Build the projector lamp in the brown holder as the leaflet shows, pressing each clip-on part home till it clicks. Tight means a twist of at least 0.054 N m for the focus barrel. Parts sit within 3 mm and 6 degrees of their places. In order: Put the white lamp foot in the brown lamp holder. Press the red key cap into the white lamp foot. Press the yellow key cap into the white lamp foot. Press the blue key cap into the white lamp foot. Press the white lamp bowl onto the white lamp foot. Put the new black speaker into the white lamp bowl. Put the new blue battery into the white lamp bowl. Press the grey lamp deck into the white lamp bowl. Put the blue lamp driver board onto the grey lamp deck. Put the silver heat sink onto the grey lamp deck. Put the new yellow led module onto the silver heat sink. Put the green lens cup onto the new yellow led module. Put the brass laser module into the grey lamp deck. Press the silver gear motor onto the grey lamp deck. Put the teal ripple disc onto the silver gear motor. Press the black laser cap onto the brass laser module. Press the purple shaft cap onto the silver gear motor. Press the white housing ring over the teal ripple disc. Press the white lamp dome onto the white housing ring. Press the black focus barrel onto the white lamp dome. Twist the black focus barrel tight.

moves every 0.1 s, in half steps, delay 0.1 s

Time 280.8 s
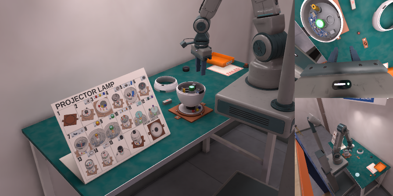C529 R562662604499600500471500596038e599526584

R593514590501528499500
R602516582501528499500
R606516575501528499500
R607516570501528499500
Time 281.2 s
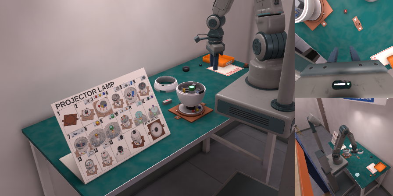C529 R583665620500600500491500600038e608527591

R604518573501528499500
R599518582500530500500
R595520589500530500500
R593520590501528499500
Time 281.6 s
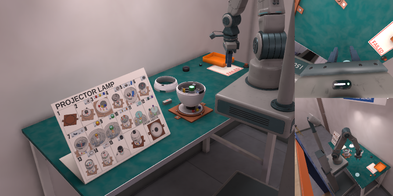C529 R601668635499600500510500600038e619531600

R592522589501528499500
R589522589501528499500
R591526591500528500500
R590526591500528500500
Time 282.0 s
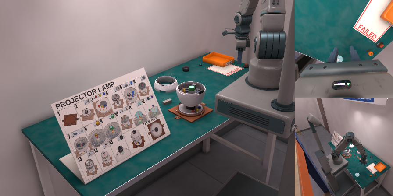C529 R621673654500600500530500595038e629539610

R588528585501528499500
R582526579501526499500
R572526570501522499500
R559522560503518500500
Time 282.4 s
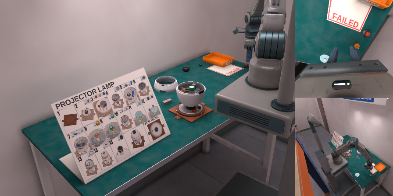C529 R638679671500600500547500588038e638549619

R543516545501514501500
R530510529500510500500
R517508517501506499500
R506504508
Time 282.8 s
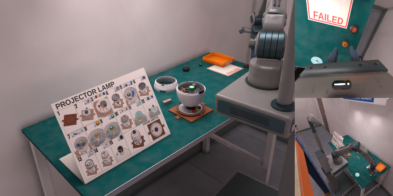C529 R645682678500600500554500584038e642555623

hold
R500498500500500500500
hold
hold
R499512499
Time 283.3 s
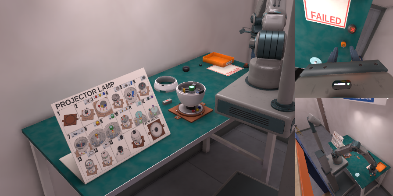C529 R645682678500600500554500584038e642555623

R499522499499500499500
R499524499
R499518501
R501526499
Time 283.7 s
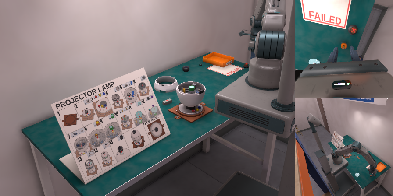C529 R645686678501600500554500584038e641558625

R501538499
R500538500
R500530500
R500520500
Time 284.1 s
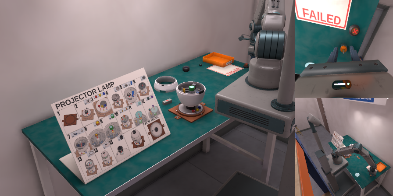C529 R645693678501600500554500584038e642562629

R499514499
R500508500
R500502500
R500500500
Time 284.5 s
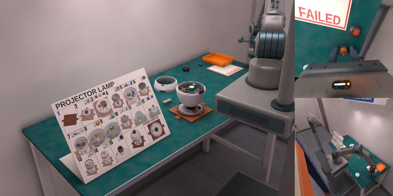C529 R645695678500600500554500584038e642564630

R500500500500500500462
hold
R500500500
hold
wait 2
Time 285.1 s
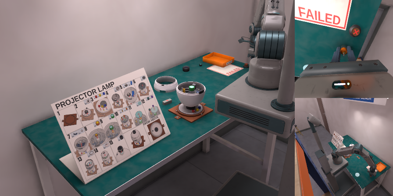C529 R645695678501600500554500584021e642564630

R497484497
R491466492
R474454478
R456454460
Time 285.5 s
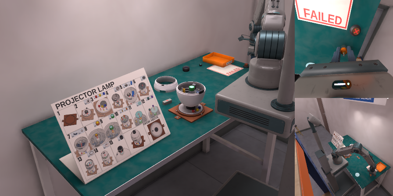C529 R643690676500600500554500584021e640559627

R433454440
R420454425
R410456415
R408460414
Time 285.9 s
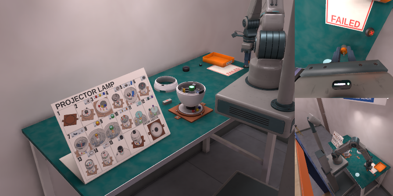C529 R627680661501600500554499584021e629545618

R405464414500502500500
R405464414
R404466412
R405468411497502500500
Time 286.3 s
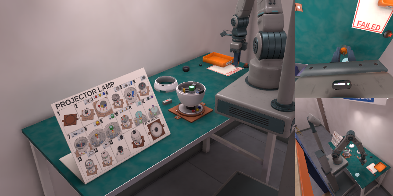C529 R607673643501600501555499583021e616535606

R405470411
R404472412
R402474414
R401474415
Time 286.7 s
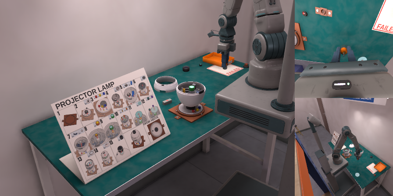C529 R587667625501600500556499583021e604528592

R398474418
R396476421499502501500
R398476415
R404476410
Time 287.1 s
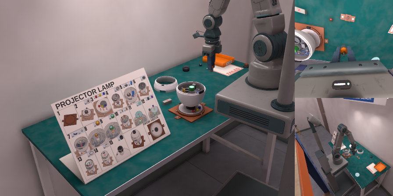C529 R566661607501600500557500582021e596525580

R409476404500500500500e481492456
R412478404
R417482411
R418488421499502501500
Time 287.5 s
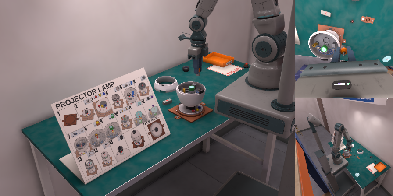C529 R547657588501600500557499582021e591524572

R437504442
R460520464
R480528483
R493526496
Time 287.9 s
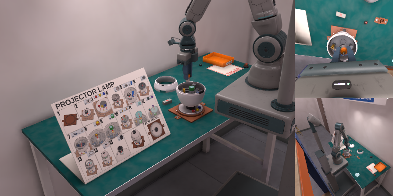C529 R538660579501600500558500582021e583527571

R499516499
hold
hold
hold
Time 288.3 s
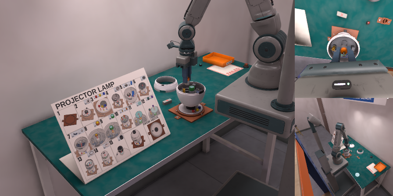C529 R538662579500600500557500582021e581528572

R500504503
R500508506
R500516503
R501522501
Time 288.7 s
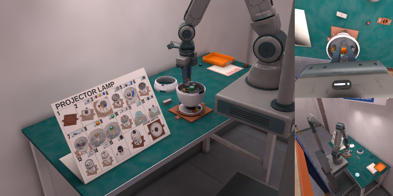C529 R537664579500600500557500582021e580529573

R500526500
R500526500
R500520500
R501514501
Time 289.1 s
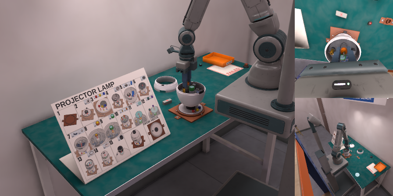C529 R538669579501600500557500582021e575531574

R500510500
R500510500
R500512500
R500510500
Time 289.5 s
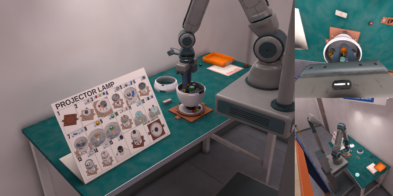C529 R538671579500600500557500582021e573532575

R501512501
R501516501
R501516501
hold
R500516503501500499500
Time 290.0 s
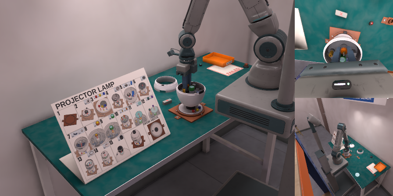C529 R538671579500600500557500582021e573532575

hold
hold
R500510503500500500500
R501506501
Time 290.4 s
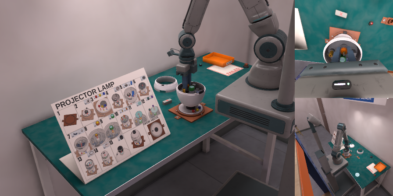C529 R538671579501600500557500582021e573532575

R501504501
R500502503
hold
hold
R500500503500500500510
